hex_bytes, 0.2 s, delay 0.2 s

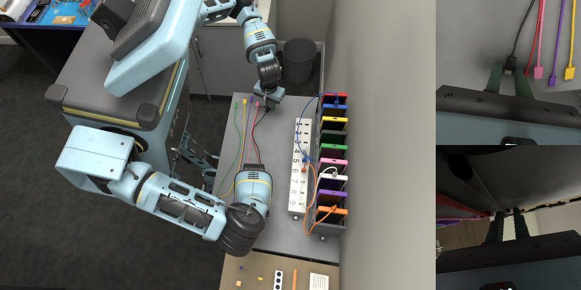R -46 1010 197, -10 50 -86, 99 0 -12, 19. L 55 1013 719, 1 100 0, -84 1 54, 23. Base. Camera 1025, -14 87 48, 99 16 0

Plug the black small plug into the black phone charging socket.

8068007FF800810802FF3800800800800800800FF2800800800
